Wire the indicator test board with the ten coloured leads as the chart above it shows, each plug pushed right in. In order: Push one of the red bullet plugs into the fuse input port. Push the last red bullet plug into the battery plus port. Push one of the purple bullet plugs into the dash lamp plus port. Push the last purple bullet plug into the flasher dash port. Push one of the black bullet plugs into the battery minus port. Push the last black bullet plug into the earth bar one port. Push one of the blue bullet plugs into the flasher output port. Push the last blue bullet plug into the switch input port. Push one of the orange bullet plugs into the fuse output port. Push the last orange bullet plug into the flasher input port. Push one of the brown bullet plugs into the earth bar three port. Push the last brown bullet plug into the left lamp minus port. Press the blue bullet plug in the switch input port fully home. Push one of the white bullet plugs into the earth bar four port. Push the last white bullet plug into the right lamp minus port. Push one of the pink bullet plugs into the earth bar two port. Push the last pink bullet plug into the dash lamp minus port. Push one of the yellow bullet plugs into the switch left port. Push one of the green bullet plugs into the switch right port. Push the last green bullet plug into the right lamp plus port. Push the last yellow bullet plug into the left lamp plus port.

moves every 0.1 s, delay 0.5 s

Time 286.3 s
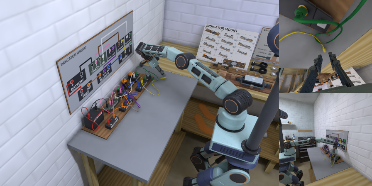C539 R543737603556581517471499596028e566667531

R501501501
hold
hold
hold
R499508499500499500495
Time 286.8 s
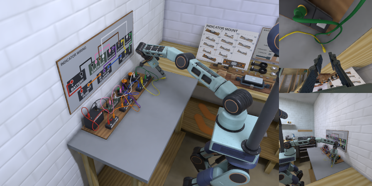C539 R543738603556581517471499596028e566667531

R499515498
R500517499
R500514500
R500509500
R500506500
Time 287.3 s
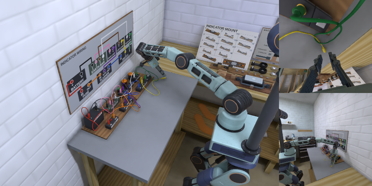C539 R543738604556581517471499596028e566667531

R500503500
hold
hold
R500500500500500500477
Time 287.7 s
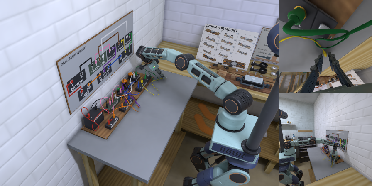C539 R543745603556581518471499596023e566669531

hold
hold
hold
hold
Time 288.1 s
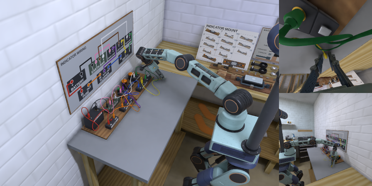C539 R543745603556581518471499596023e566670531

hold
hold
hold
R503497500
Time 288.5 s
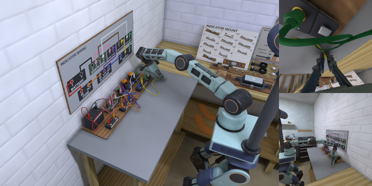C539 R543745603556581518471499596011e566670531

R508492499
R516484497
R521477495e523459502
R525472494e525457500
R525468493e523458495
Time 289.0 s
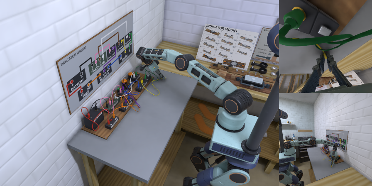C539 R544745603556581518470499596011e566669532

R519465491e518464491
R511463489499501501500e515469490
R501462487499501504500e513472490
R493463486498501507500
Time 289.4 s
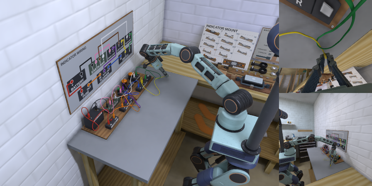C539 R552736601555581519470499595011e575652532

R487465485497502511500
R483467486497502515500
R482467487496502518500
R481467486496503518500
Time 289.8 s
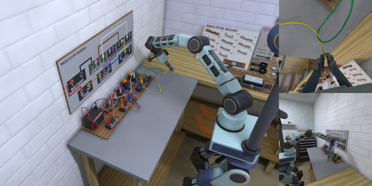C539 R557720597553583518470498595011e582637528

R479469487496503518500
R476472487496502518500
R472477488497502518500
R468484490497502518500
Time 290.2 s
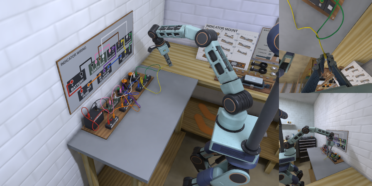C539 R549703590532594512474496596011e590626523

R464494493496502518500
R462503497496502518500
R461509499497502518500
R461512499497503518500
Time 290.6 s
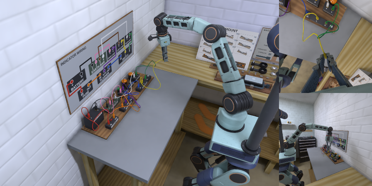C539 R540693585510599507478495597011e597619520

R461514500497503519500e511508512
R461515501497502519500
R462514500497502518500
R461514499497502518500
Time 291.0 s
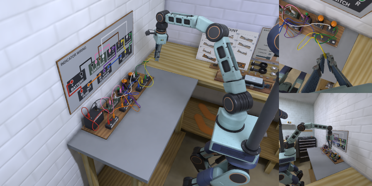C539 R522693582481598501483496598011e599620521

R462515499497502518500
R463518500497502519500
R465524499497502519500
R470530498497503518500
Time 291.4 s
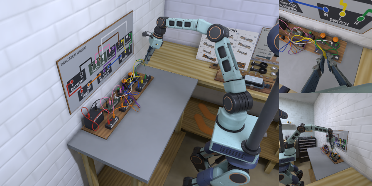C539 R507698582459591497487497599011e602624527

R480538497497503518500
R490542496497502517500
R498538497498501511500
R502531497
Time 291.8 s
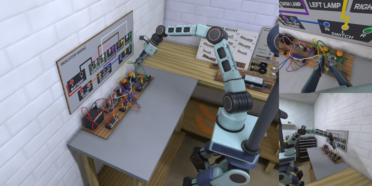C539 R491705581436576494490499599011e605632534

R503522496
R503514497
R502507499
hold
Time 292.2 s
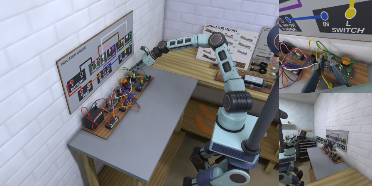C539 R485721580420560494494501600011e613648545

hold
hold
R500502499
R501505499
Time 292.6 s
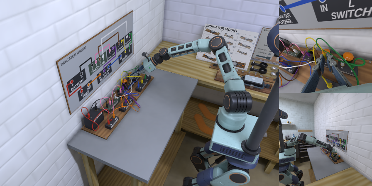C539 R486727579420560494493501600011e614651546

R501506499
R501506500
R500506500
R500506500
R501505500
R501503500500500500500
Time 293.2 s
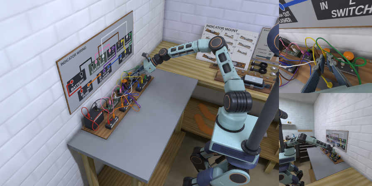C539 R486729579420560494493501600011e615652547

hold
hold
hold
R501509500500500498500
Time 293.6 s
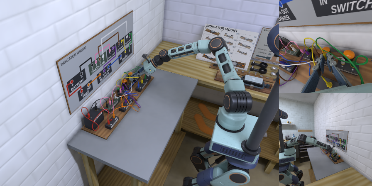C539 R486730579420559494493501600011e615654547

R502516501500500497500
R504519501500500496500
R505522502500500495500
R505519501
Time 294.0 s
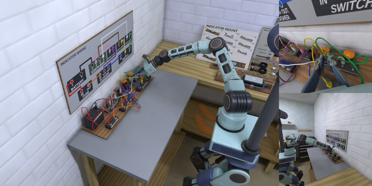C539 R486731579419559494493501600011e615654548

R504518501
R502509501499500497500
R501501500499500499500
R500499500499500500500
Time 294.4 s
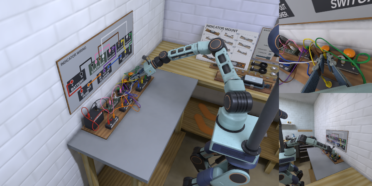C539 R486733579420559494493501600011e614655548

hold
R500498500
hold
R501499500500500500510
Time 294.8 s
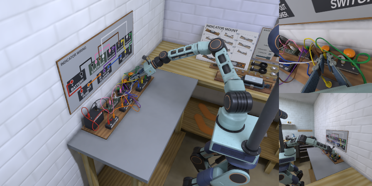C539 R486733579420559494493501600011e615655548

R501499500500500500509
hold
R505498501
R511493501
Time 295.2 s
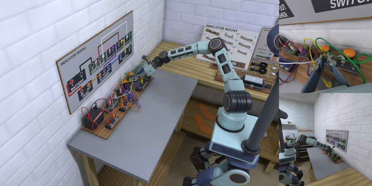C539 R486733579420560494493502600011e615655548

R519481502
R525471502
R525461502
R523454501
